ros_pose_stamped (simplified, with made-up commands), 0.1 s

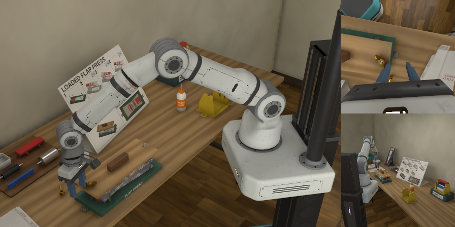R 702 100 906, 0 -1 -100, 55 84 -1, 44. Base. Camera 587 1209 1943, -14 -81 -57, -99 17 0
pose: {position: {x: 0.7018, y: 0.0998, z: 0.9057}, orientation: {x: 0.287, y: 0.958, z: -0.004, w: 0.001}}
gripper: {position: 0.0439}
base: {forward: 0.0000, left: 0.0000, turn_left: 0.000}

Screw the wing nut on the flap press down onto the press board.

pose: {position: {x: 0.6859, y: 0.0762, z: 0.9063}, orientation: {x: 0.219, y: 0.976, z: -0.004, w: 0.002}}
gripper: {position: 0.0440}
base: {forward: 0.0001, left: 0.0000, turn_left: 0.000}
